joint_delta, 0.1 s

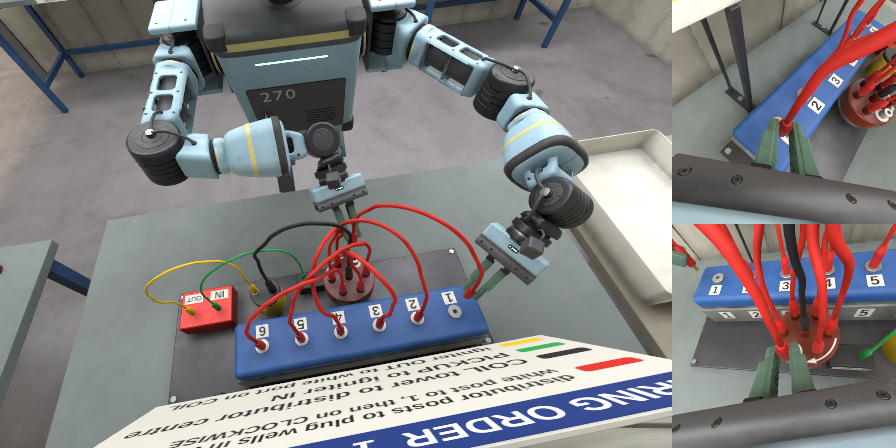R joints 109 9 -94 104 -138 80 86, 524 74 170, 69 19 -70, 25 -97 -1, 14. L joints 103 41 -78 55 -63 63 -55, 693 280 181, 35 -61 -71, -87 -50 0, 14. Torso joints 455. Base. Camera 872 10 765, -54 5 -84, 15 99 -4

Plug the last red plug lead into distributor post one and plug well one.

R486499493461487467480486 L489464501458498490483486 B500500500
